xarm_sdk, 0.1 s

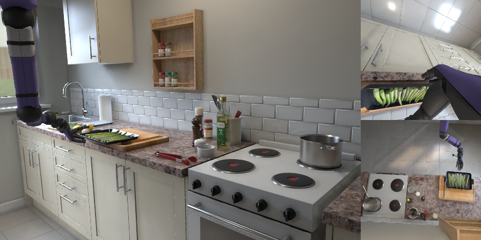R 386 281 995, 97 -24 -10, 5 54 -84, 93, tips 15 -10 122, 21 104 119, 4 105 123, -13 106 120, -28 101 98. Base. Camera -431 -1297 1345, 70 69 -16, 70 -71 -2
arm.set_servo_cartesian([386.4, 281.2, 995.2, -96.7, 32.6, -107.6])
arm.set_gripper_position(850)
arm.move_thumb(15.4, -10.0, 121.9)
arm.move_index(21.1, 103.6, 119.0)
arm.move_middle(4.0, 104.9, 122.9)
arm.move_ring(-12.5, 105.7, 119.6)
arm.move_little(-28.4, 101.5, 98.5)
base.move(0.0, 0.0, 0.0)

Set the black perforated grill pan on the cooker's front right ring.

arm.set_servo_cartesian([390.6, 280.2, 989.3, -93.8, 23.6, -104.3])
arm.move_thumb(15.4, -10.0, 122.0)
arm.move_index(21.1, 103.7, 118.6)
arm.move_middle(4.1, 105.1, 122.9)
arm.move_ring(-12.5, 105.7, 119.7)
arm.move_little(-28.4, 101.5, 98.1)
base.move(0.0, 0.1, 0.0)
